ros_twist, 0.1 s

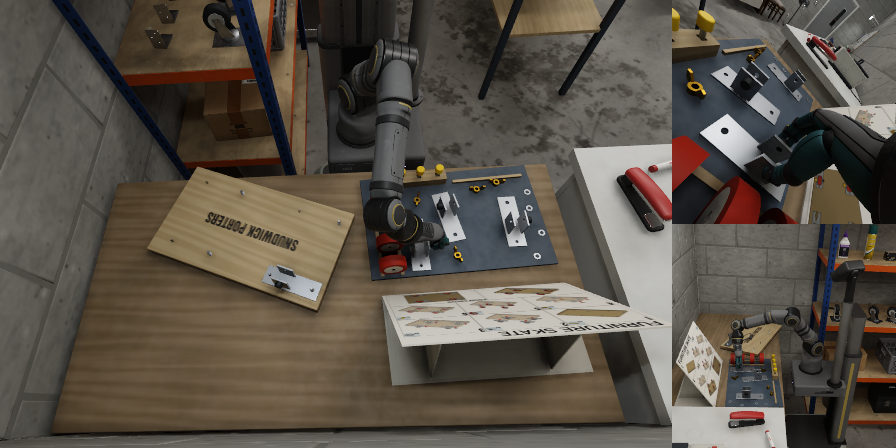R 489 132 51, -1 0 -100, -4 100 0, 39, tips 13 13 104, 18 65 105, 3 65 106. Base. Camera 842 -33 890, -44 -4 -90, 1 100 -5

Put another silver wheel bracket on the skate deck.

twist: {linear: {x: 0.024, y: -0.101, z: 0.235}, angular: {x: 0.00, y: 0.02, z: -0.45}}
gripper: {position: 0.024}
thumb: {thumb_x: 0.000, thumb_y: 0.000, thumb_z: 0.000}
index: {index_x: 0.000, index_y: 0.000, index_z: 0.000}
middle: {middle_x: 0.000, middle_y: 0.000, middle_z: 0.000}
cmd_vel: {linear: {x: 0.000, y: 0.000}, angular: {z: 0.00}}
